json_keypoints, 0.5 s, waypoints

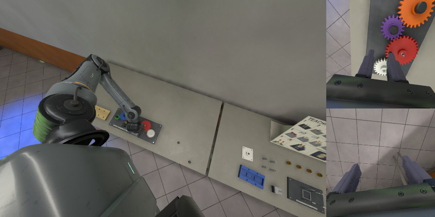R 20 -441 95, 0 0 -100, 0 100 0, 94. L 133 253 98, -1 0 -100, 85 52 -1, 31. Base. Head 54 69. Camera 193 45 929, 21 29 -93, 81 -59 0
{"right": {"points": [19.8, -440.7, 215.4, 19.6, -497.7, 95.4, 19.6, -383.7, 95.4]}, "left": {"points": [133.4, 253.7, 217.9, 154.4, 266.7, 97.7, 110.8, 240.2, 98.1]}, "base": [0.0, 0.0, 0.000], "head": [0.944, 1.201]}

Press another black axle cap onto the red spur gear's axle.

{"right": {"points": [20.2, -440.3, 214.1, 20.2, -497.3, 94.1, 20.2, -383.3, 94.1]}, "left": {"points": [131.6, 254.6, 218.0, 153.4, 267.7, 98.0, 110.2, 240.8, 98.0]}, "base": [-35.8, -22.7, -0.156], "head": [0.941, 1.201]}
